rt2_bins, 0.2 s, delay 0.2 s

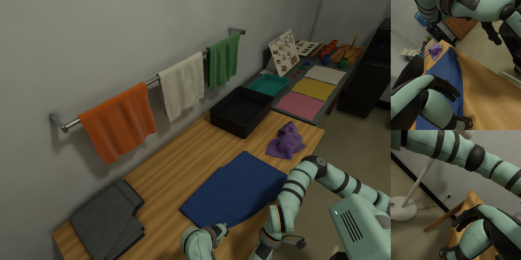R 477 197 861, 0 0 -100, 8 100 0, 40, tips 13 13 104, 17 66 105, 3 66 105. L 622 213 862, 0 0 -100, 1 100 0, 40, tips 13 -13 105, 18 -66 105, 3 -66 105. Base. Camera 478 414 1644, 52 -52 -68, -76 -65 -9

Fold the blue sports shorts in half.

0 128 128 128 128 128 128 125 128 128 128 128 128 128 128 128 128 128 128 128 128 128 128 127 128 128 128 128 128 128 128 128 128 165 129 126
